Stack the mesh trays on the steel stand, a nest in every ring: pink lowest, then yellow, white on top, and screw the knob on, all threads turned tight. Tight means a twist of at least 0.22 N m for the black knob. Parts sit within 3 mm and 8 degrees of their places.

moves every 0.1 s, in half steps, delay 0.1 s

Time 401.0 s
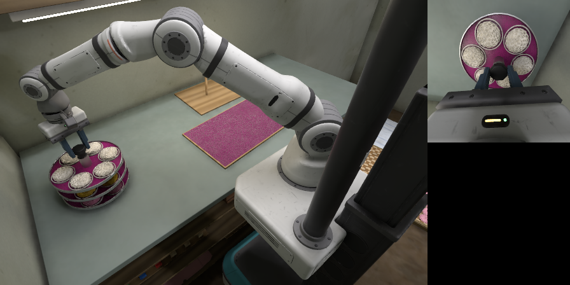C542 R390632387501600501431501428038e479547380

R500500500497612503500
R500500500499612501500
R500500500499612501500
R500500500499612501500
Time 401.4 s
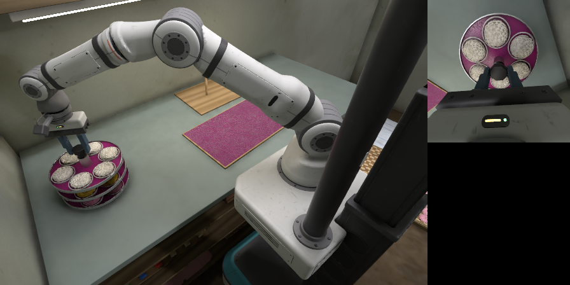C542 R390632387501600500400501497038e479547380

R500500500499612501500
R500500500500612503500
R500500500499614501500
R500500500500606500500
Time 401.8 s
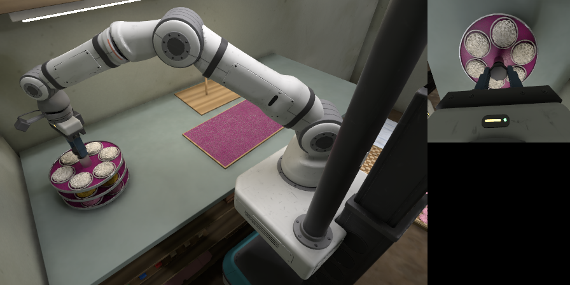C542 R390632387500600499427501569038e479547380

R500500500500568500500
R500500500500528500500
hold
hold
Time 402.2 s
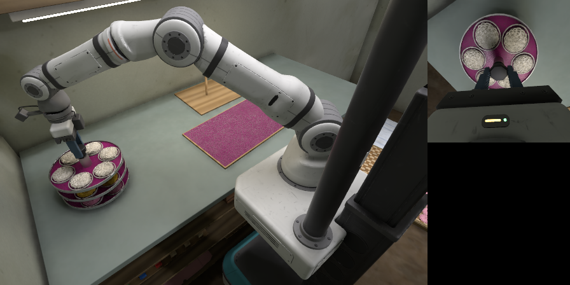C542 R390632387500600500470500595038e479547380

R500500500500500500510
R500500500500500500509
hold
hold
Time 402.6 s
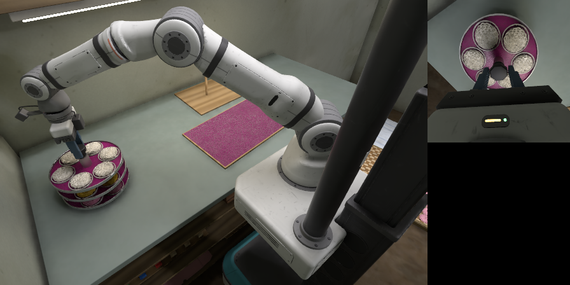C542 R390632387500600500470500595046e479547380

R500498500500492500500
R500498500501456501500
R500500500501416501500
R501500499500394500500
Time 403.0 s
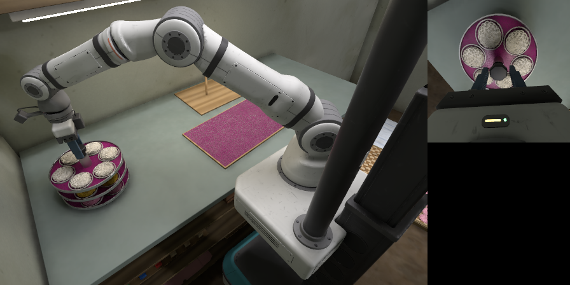C542 R390632387500600500452500588047e479547380

R500500500500388500500
R501500501501388501500
R501498501501388501500
R500498500503388500500
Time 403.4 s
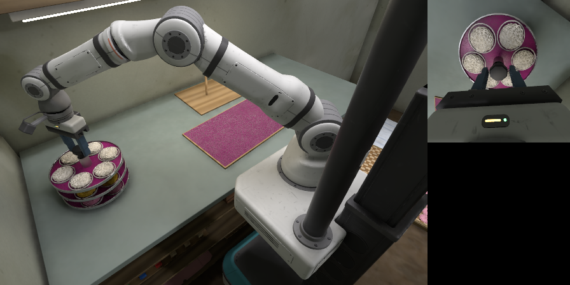C542 R390632387499600500404500529047e479546380

R500500500501388499500
R500502500500388500500
R500500500500388500500
R500498500501388501500
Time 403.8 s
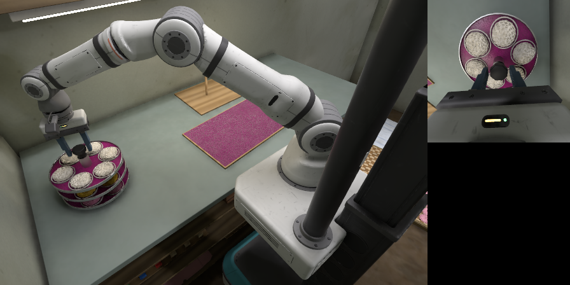C542 R390633387500600499412500453047e479546380

R501498499501388501500
R501498499500388500500
R500500500501388499500
R499502501503388500500
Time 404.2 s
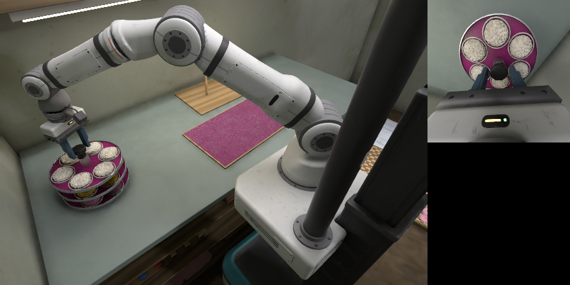C542 R390632387500600499471499404047e479546380

R500500500501388501500
R501498499500388500500
R500498500500388500500
R500500500501388501500
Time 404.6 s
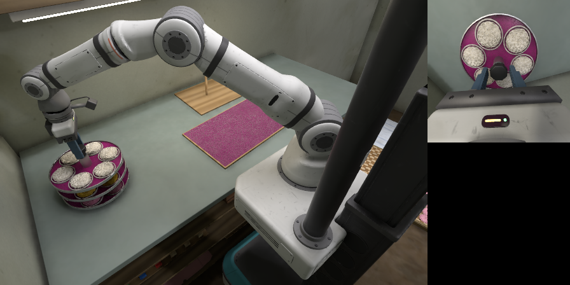C542 R390632387500600499556499417047e479547380

R500500500501388501500
R500500500501388501500
R500500500503388500500
R500500500501388501500
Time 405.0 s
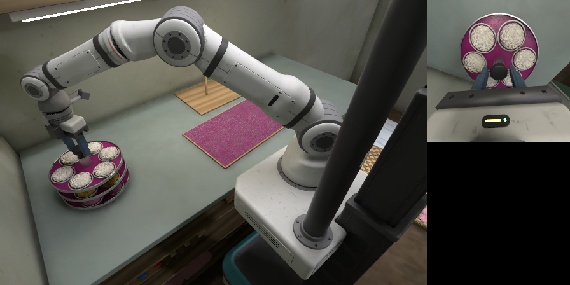C542 R390633387500600500596500471047e479547380

R501498499500396500500
R500500500500432500500
R500500500500472500500
hold
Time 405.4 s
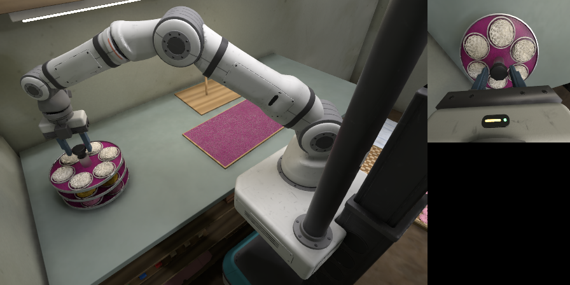C542 R390632387500600500596500530047e479547380

R500498500500500500480
hold
hold
hold
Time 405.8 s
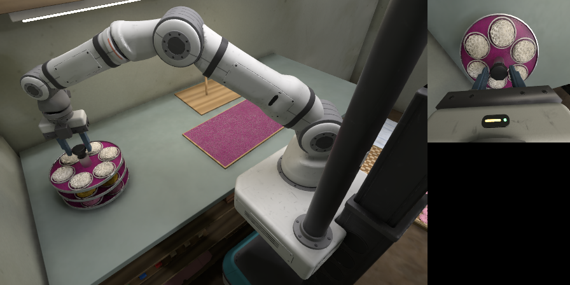C542 R390632387500600499595500530041e479547380

hold
hold
R500500500500508500500
R500500500500542500500
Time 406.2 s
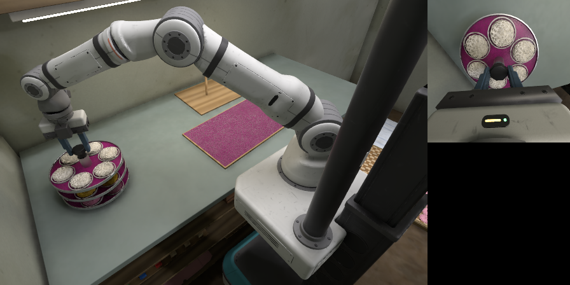C542 R390632387500600499595500530038e479547380

R500500500500582500500
R500500500500604500500
R500500500500608500500
R500500500499610499500
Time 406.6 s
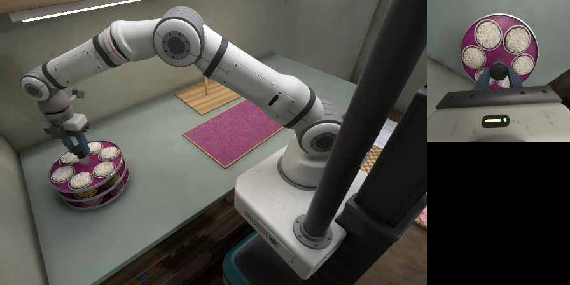C542 R390632387500600500597500475038e479546380

R500500500499610499500
R500500500497610500500
R500500500497610500500
R500500500497610500500
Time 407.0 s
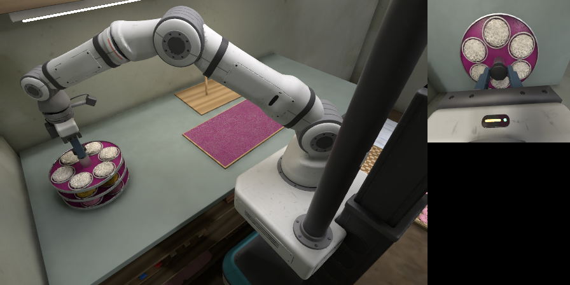C542 R390632387499600500543500410038e479546380

R500500500499608499500
R500500500497608500500
R500500500497610500500
R500500500497610500500
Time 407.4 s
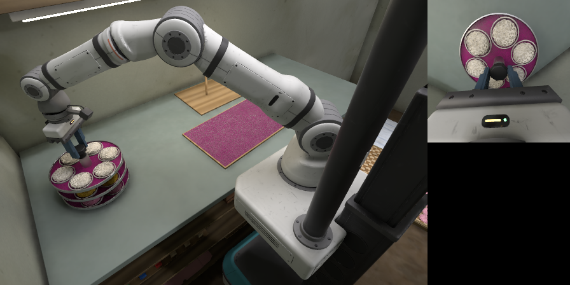C542 R390632387500600501479501402038e479546380

R500500500497610500500
R500500500496610502500
R500500500496610502500
R500500500496610502500
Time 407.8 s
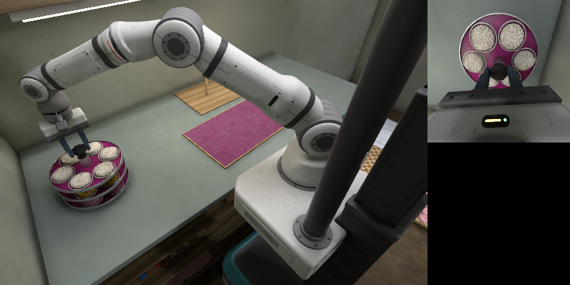C542 R390632387501600501417501445038e479547380

R500500500497610503500
R500500500499610501500
R500500500499608501500
R500500500500608503500
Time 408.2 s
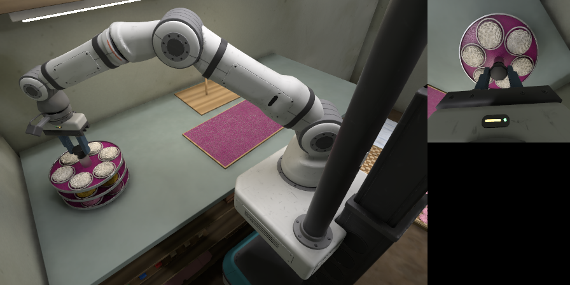C542 R390633387501600500402501518038e479547380

R500500500500602503500
R501500501500568503500
hold
R501500501500508500500
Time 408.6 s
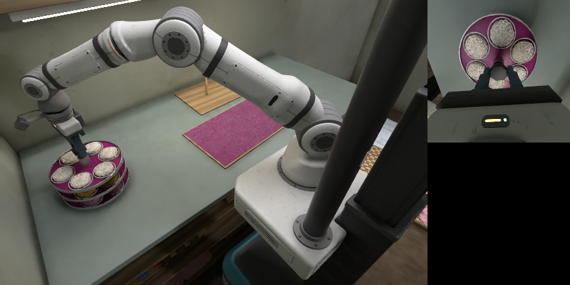C542 R390633387500600499427500568038e479547380

hold
hold
R500500500500502500514
hold
hold
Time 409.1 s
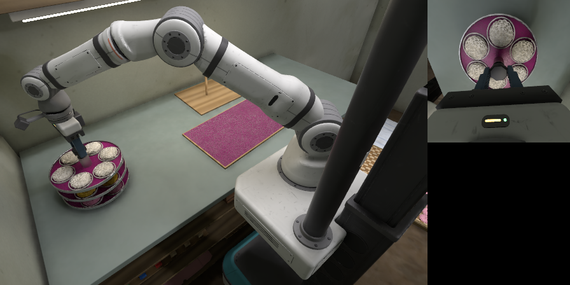C542 R390633387500600499427500569038e479547381

hold
hold
hold
R500496500500500500528
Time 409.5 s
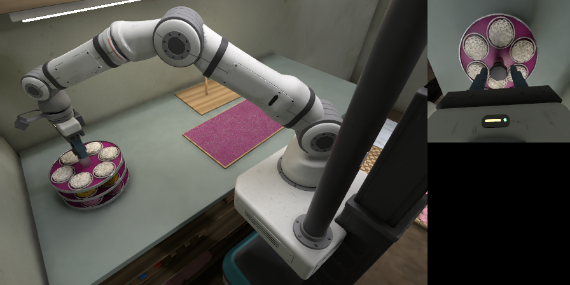C542 R390633387500600499428500569052e479547381

R500486500
R506472500
R524458497
R548452498
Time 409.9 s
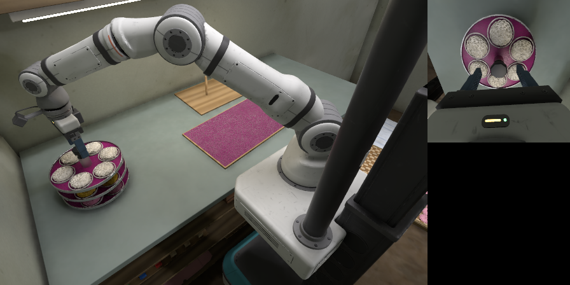C542 R391629387500600499428500569080e480546380

R576464494
R599486493
R611500491
R613500492
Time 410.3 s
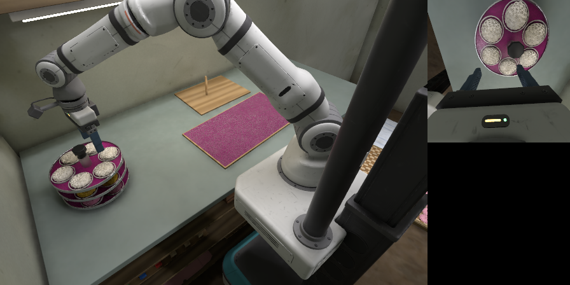C542 R407624385500600499428500569080e491532380

R611500491
R609500491501500499500
R597500491
R580500492
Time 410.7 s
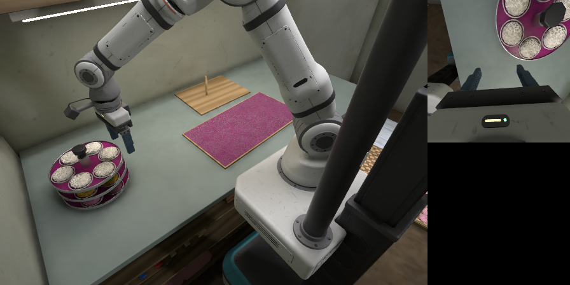C542 R429624384499600500428500569080e508519378

R555500496
R534500498
R517500499
hold
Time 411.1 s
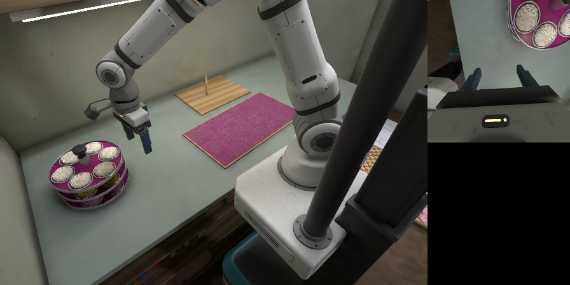C542 R440624383500600500428500569080e517514378

hold
hold
hold
hold
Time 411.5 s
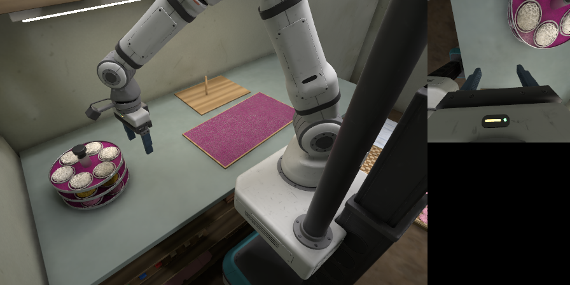C542 R440624383500600500428500569080e518513378

hold
hold
hold
hold
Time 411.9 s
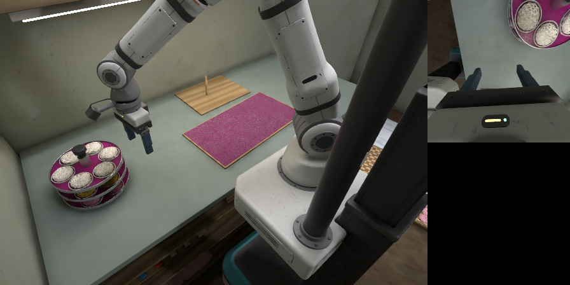C542 R440624383500600500428500569080e518513378

done
